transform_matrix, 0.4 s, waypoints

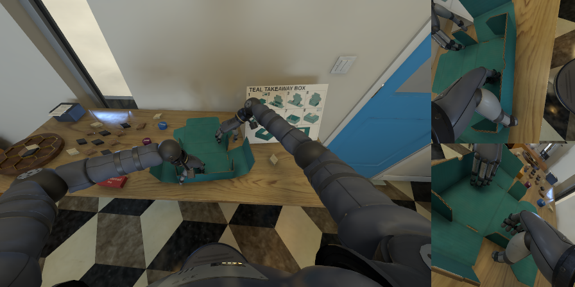R 621 -124 53, -3 -1 -100, 1 100 -1, 59, tips 15 11 125, 21 87 126, 4 84 125, -13 80 121, -27 88 109. L 442 65 34, -15 24 -96, -55 79 28, 96, tips 15 7 123, 21 -106 124, 5 -107 125, -12 -107 122, -28 -104 102. Base. Head -6 49. Camera 123 -8 615, 65 -7 -75, -11 -99 0
right matrix: -0.999 0.014 -0.030 0.621 0.014 1.000 -0.006 -0.124 0.030 -0.006 -1.000 0.053; gripper: 0.059; thumb: 0.015 0.011 0.125; index: 0.021 0.087 0.126; middle: 0.004 0.084 0.125; ring: -0.013 0.080 0.121; little: -0.027 0.088 0.109
left matrix: -0.822 -0.550 -0.151 0.442 -0.570 0.786 0.239 0.065 -0.013 0.282 -0.959 0.034; gripper: 0.096; thumb: 0.015 0.007 0.123; index: 0.021 -0.106 0.124; middle: 0.005 -0.107 0.125; ring: -0.012 -0.107 0.122; little: -0.028 -0.104 0.102
base: 0.000 0.000 0.000
head: -0.108 0.857

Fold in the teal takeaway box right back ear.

right matrix: -0.999 0.014 -0.033 0.624 0.014 1.000 -0.006 -0.124 0.033 -0.006 -0.999 0.051; gripper: 0.047; thumb: 0.015 0.018 0.125; index: 0.021 0.081 0.126; middle: 0.004 0.076 0.125; ring: -0.013 0.072 0.121; little: -0.028 0.090 0.109
left matrix: -0.831 -0.522 -0.191 0.439 -0.556 0.782 0.282 0.068 0.002 0.341 -0.940 0.019; thumb: 0.016 0.007 0.123; middle: 0.004 -0.123 0.122; little: -0.028 -0.105 0.102
